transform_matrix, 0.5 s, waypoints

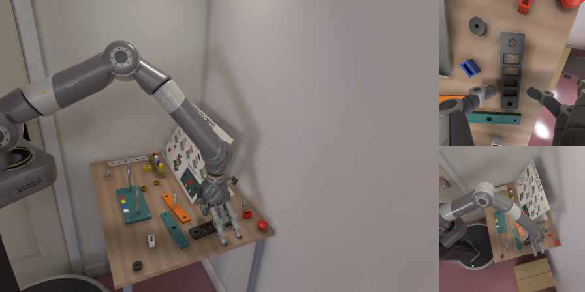R 458 -479 827, -1 -2 -100, -40 -92 2, 59, tips 0 -42 167, 30 124 157, 0 40 168, -30 124 157. Base. Camera -228 -884 1543, 77 45 -46, 54 -84 9
matrix: 0.918 -0.395 -0.007 0.458 -0.396 -0.918 -0.015 -0.479 0.000 0.017 -1.000 0.827; gripper: 0.059; thumb: 0.000 -0.042 0.167; index: 0.030 0.124 0.157; middle: 0.000 0.040 0.168; ring: -0.030 0.124 0.157
base: 0.000 0.000 0.000

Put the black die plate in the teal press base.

matrix: 0.920 -0.391 -0.006 0.459 -0.391 -0.920 -0.016 -0.476 0.001 0.018 -1.000 0.809; gripper: 0.055; thumb: 0.000 -0.041 0.164; middle: 0.000 0.039 0.168
base: 0.001 0.000 0.000
